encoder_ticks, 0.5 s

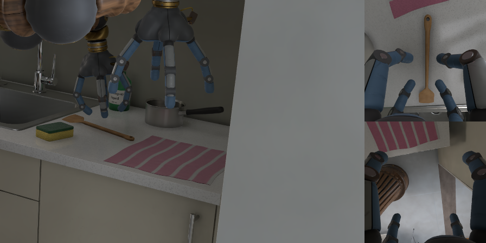R joints 54 93 -76 107 96 -98 153, 668 -269 258, 6 5 -100, -17 -98 -6, 195, tips 0 -110 179, 109 0 179, 0 109 179, -109 0 179. L joints -54 83 92 114 -73 -86 15, 672 238 76, 18 0 -98, -26 -97 -4, 75, tips 0 46 179, 48 0 179, 0 -48 179, -48 0 179. Torso joints 347. Camera 209 -1531 535, 37 89 -26, 93 -35 10
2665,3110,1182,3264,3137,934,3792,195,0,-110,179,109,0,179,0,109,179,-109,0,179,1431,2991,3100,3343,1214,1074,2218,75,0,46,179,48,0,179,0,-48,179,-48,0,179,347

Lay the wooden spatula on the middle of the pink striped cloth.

2665,3111,1183,3264,3138,934,3792,195,0,-110,179,109,0,179,0,109,179,-109,0,179,1481,2969,3124,3231,1142,1053,2278,50,0,33,177,34,0,177,0,-34,177,-34,0,177,346
